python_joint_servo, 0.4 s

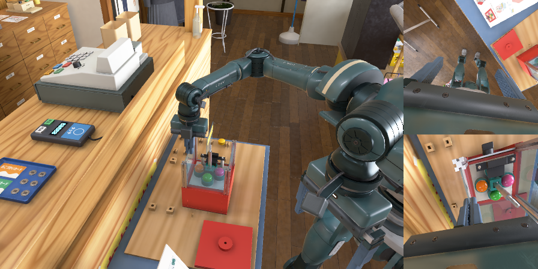R joints 66 78 -69 98 -95 87 -33, 419 -447 214, 1 1 -100, -79 61 0, 2. L joints 112 30 -82 99 -67 105 -106, 405 94 448, 0 0 -100, 0 -100 0, 110. Torso joints 489. Base. Camera 717 275 876, -34 -72 -61, -91 42 1
right.servo_j([1.148, 1.362, -1.209, 1.709, -1.653, 1.522, -0.577])
right.gripper.move(0.002)
left.servo_j([1.956, 0.518, -1.429, 1.729, -1.176, 1.833, -1.852])
left.gripper.move(0.110)
torso.move(0.489)
base.move(0.000, 0.000, 0.000)

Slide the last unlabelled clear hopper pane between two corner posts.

right.servo_j([1.146, 1.365, -1.208, 1.711, -1.647, 1.514, -0.580])
right.gripper.move(0.013)
